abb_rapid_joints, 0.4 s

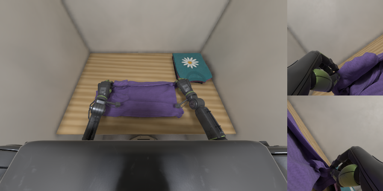R joints -4 28 -11 96 43 -6 -35, 529 -257 63, 72 -1 -69, 63 42 65, 0, tips 18 49 121, 22 60 127, 1 52 125, -13 48 121, -28 50 110. L joints -12 12 -4 109 -17 -17 29, 495 232 86, 69 0 -72, -72 1 -69, 0, tips 19 -50 120, 22 -62 127, 4 -52 124, -13 -49 122, -28 -51 109. Torso joints 475. Base. Head 0 60. Camera 88 0 647, 50 0 -87, 0 -100 0
T_ROB_R: MoveAbsJ [-4.0,28.2,-10.7,96.4,42.8,-6.4,-34.7], vmax, fine, tool0;
T_ROB_R: g_MoveTo 0.0;
T_ROB_R: Set_thumb [17.9,48.9,120.8];
T_ROB_R: Set_index [22.3,60.1,127.2];
T_ROB_R: Set_middle [1.4,52.1,124.8];
T_ROB_R: Set_ring [-12.8,48.2,121.3];
T_ROB_R: Set_little [-27.9,50.3,109.5];
T_ROB_L: MoveAbsJ [-12.3,12.5,-4.5,109.3,-17.4,-16.7,28.6], vmax, fine, tool0;
T_ROB_L: g_MoveTo 0.0;
T_ROB_L: Set_thumb [18.7,-49.5,120.0];
T_ROB_L: Set_index [22.0,-62.1,127.0];
T_ROB_L: Set_middle [3.8,-51.7,123.6];
T_ROB_L: Set_ring [-12.6,-49.0,121.8];
T_ROB_L: Set_little [-28.0,-51.1,109.5];
Set_torso [475.2];
Set_base [0.0,0.0,0.0];
Set_head [0.0,59.9];

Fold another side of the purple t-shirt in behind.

T_ROB_R: MoveAbsJ [-6.3,29.5,-12.6,95.9,43.1,-1.1,-34.7], vmax, fine, tool0;
T_ROB_R: Set_thumb [21.0,81.3,98.8];
T_ROB_R: Set_index [18.8,29.4,112.9];
T_ROB_R: Set_middle [4.4,41.5,118.8];
T_ROB_R: Set_ring [-12.8,49.0,121.3];
T_ROB_R: Set_little [-28.0,50.2,109.5];
T_ROB_L: MoveAbsJ [-17.6,9.0,-1.8,108.3,-20.1,-8.9,28.1], vmax, fine, tool0;
T_ROB_L: Set_thumb [21.7,-79.0,100.2];
T_ROB_L: Set_index [19.3,-30.8,112.7];
T_ROB_L: Set_middle [4.8,-42.7,118.6];
T_ROB_L: Set_little [-27.9,-50.8,109.4];
Set_head [-0.2,59.9];
